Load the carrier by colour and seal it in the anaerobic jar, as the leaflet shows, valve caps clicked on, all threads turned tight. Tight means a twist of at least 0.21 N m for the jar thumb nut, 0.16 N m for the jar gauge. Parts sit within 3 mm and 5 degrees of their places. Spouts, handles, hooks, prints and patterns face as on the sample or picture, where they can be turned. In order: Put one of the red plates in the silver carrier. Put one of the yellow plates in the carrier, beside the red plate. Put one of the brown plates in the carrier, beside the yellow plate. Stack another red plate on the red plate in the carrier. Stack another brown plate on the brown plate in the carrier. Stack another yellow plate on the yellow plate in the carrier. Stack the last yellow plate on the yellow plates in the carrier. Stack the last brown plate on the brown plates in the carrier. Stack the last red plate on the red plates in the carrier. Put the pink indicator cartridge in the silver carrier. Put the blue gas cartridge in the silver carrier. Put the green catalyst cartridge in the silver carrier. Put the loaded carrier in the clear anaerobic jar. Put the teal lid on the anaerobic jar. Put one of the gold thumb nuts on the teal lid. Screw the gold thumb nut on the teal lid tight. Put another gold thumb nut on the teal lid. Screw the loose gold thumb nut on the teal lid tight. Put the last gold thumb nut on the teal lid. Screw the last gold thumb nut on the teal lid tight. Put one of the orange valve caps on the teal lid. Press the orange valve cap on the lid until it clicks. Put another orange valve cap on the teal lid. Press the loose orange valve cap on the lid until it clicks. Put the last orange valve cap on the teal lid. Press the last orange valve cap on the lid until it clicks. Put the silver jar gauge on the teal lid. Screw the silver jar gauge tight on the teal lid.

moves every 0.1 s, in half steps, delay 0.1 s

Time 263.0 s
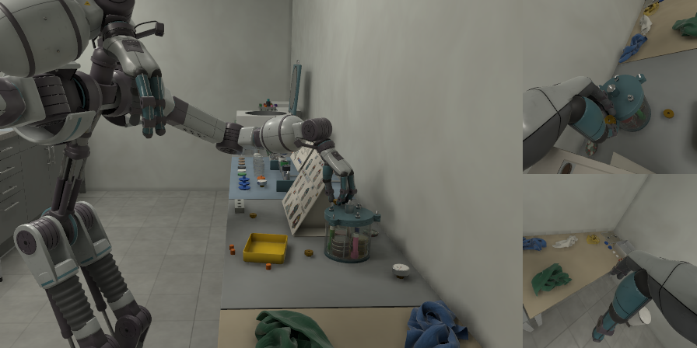C514 R443529474499600500552501415119t521486652i530630654m506630655e348516426 L565613624500600500424500565020t522461653i534422654m509420654e467580720

L502500498500406500500t500500499i500498500m500499500e489578445
L502500498500394500500t500501500m500499500
L504500498502386500500t501500500
L504500498502382500500t501500500i500499500
L502498496504382500500t499501500m500501500
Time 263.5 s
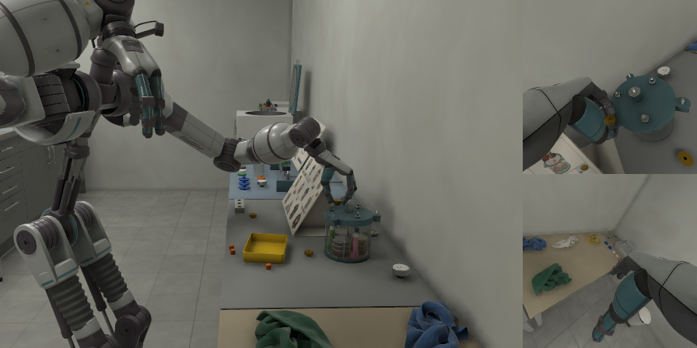C514 R443529474499600500552501414119t521486652i530630654m506630655e348515426 L565613624499600498402499478023t523463653i534420654m509418654e469596702

L502498496504400500500i500502500m500504500
L502498496504426500500t500495499i500501500m500502499e540500428
L500500498504474500500t501489497i499504499m500503498e525478490
L500498502504524500500t501485496i499505498m500505497
L498500504502570500500m500506498
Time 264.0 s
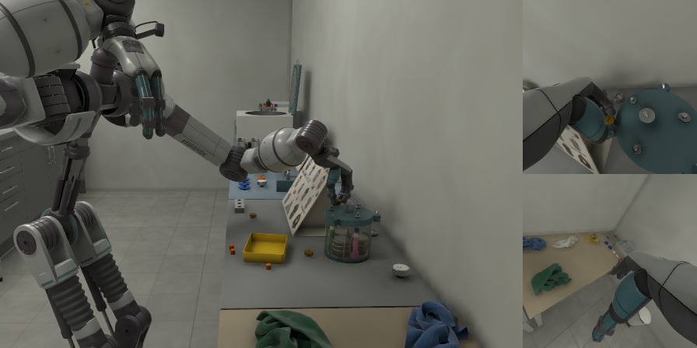C514 R443529474499600501552501414119t521486652i530630654m506630655e348515426 L565613624500600500421500439019t522460652i533422654m509420653e475597691

L498500504500600500500
L498498504500614500500e459454614
L498500504500618500500
L500498504498612500500e475436590
L500498504496604500500
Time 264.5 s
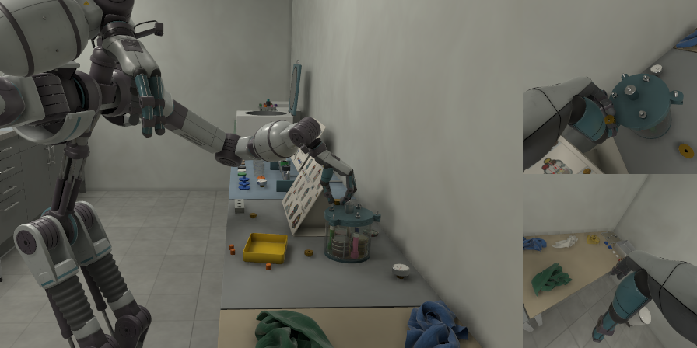C514 R443529474499600501552501414119t521486652i530630654m506630655e348515426 L564613624500600502404499528018t523460652i533422653m509420654e467586715

L502498504496592500500e498450544
L502498502496576500500
L502498502496548500500t499493498i500503500m500503499
L502498500496500500500t500499500i500501500m500501500
L502498498498456500500t500501500i500499500m500499500e489528489
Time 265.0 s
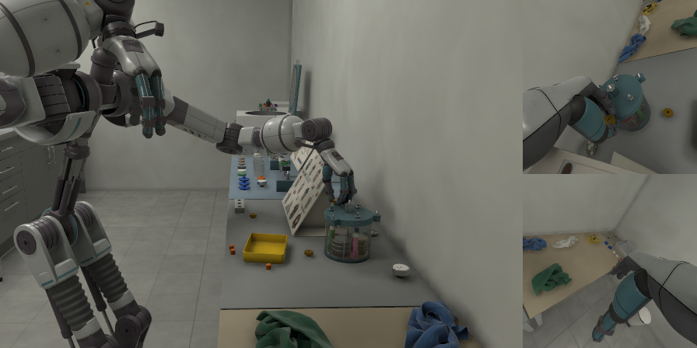C514 R443529474499600500552501414119t521486652i530630654m506630655e348516426 L565613625500600501429500570019t523461652i534422654m509420654e467579721

L502500498498422500500e485568461
L502500498500404500500i500498500m500499500e491578443
L500502498500392500500t500501500m500499500
L502498496502386500500t500499500i500501500m500501500
L504500496502382500500
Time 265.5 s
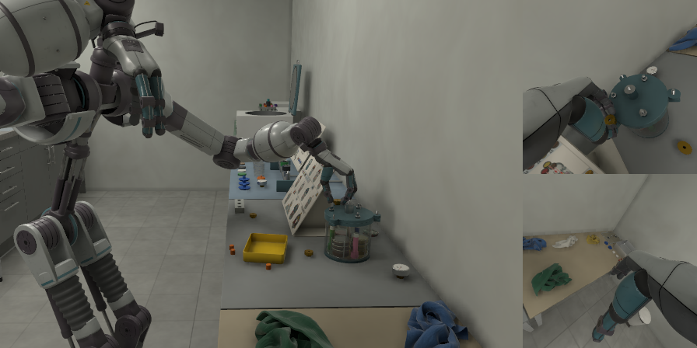C514 R443529474499600500552501414119t521486652i530630654m506630655e348515426 L565613624499600499400499505023t522463653i534420654m509418654e466591711

L504498496504386500500t499502501i500499501
L502498496504406500500i500501501m500503501e542522396
L500500496504430500500t500496499i500499500m500501500e539494435
L500500500504460502500t501488497i499504499m500504499
Lt501484496i499506498m500507497
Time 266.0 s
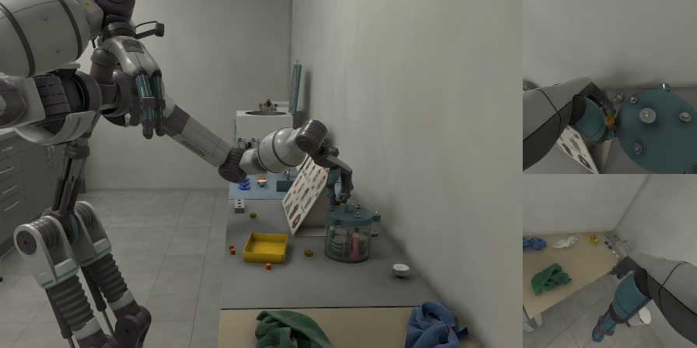C514 R443529474499600500552501414119t521486652i530630654m506630655e348515426 L565613624500600499429500429021t522462653i533421654m509421654e475598687

hold
hold
L500500500502524500500t501488497e494490531
L498502500500550500500t500489497i500504499m500505498
L498502502500582500500t500490497
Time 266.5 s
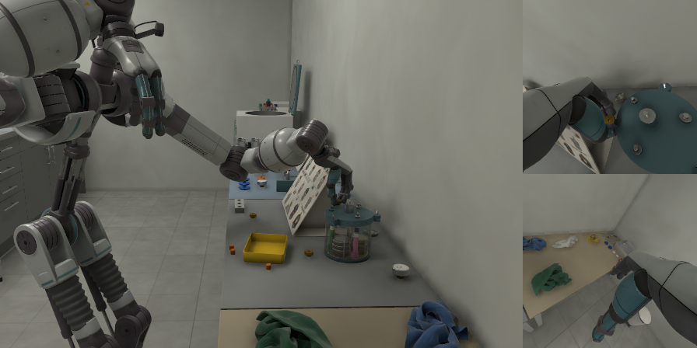C514 R443529474499600501552501415119t521486652i530630654m506630655e348515426 L565613624500600501420500441019t522461653i533422654m509421654e475597691

L498502502500604500500t500491498i500503500m500504499e461466612
L498502502498616500500
L498502502498618500500t500492498
L498500502496610500500t500493498i499502499m500503499e475438586
L498502502496602500500t500495499i499501499m500502499e489436565
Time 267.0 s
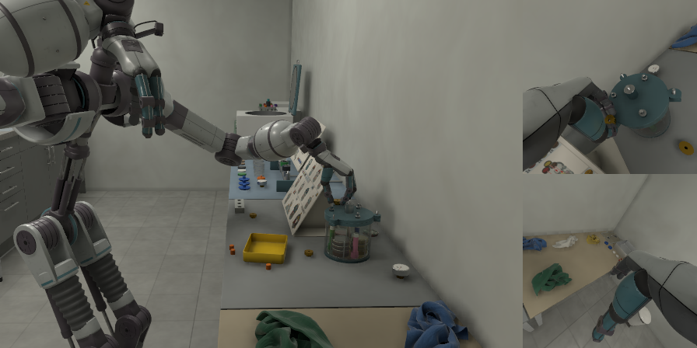C514 R443529474499600501552501415119t521486652i530630654m506630655e348516426 L564613624500600502405499532019t522461653i534422654m509421654e467585716

L500500502496588500500t500496499
L500500500496574500500
Lt500498500i500501500m500501500
L500500498496490500500t500499500m500501500
L500500496498446500500t500500499i500499500m500499500e487538485
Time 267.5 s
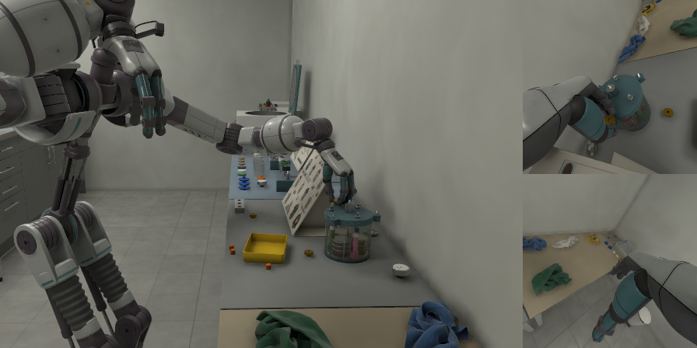C514 R443529474499600500552501414119t521486652i530630654m506630655e348515426 L565613625500600500428500570021t522462653i533421654m509420654e467579721

L500502496498418500500t500500499m500499500e484572457
L500502498500400500500t500501500i500498500m500499500
L502500500500388500500i500498500m500499499
L504498498502384500500i500499500m500500499
L504500498502382500500
